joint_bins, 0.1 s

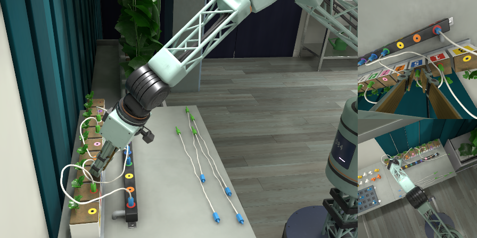R joints -15 55 75 -38 34 74, 1086 165 931, 42 -25 -87, 50 87 0, 25. Torso joints 133. Base. Camera 1007 1041 1583, -16 -86 -49, -99 16 4

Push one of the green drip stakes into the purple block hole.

128 124 131 130 128 125 36 128 128 128 128
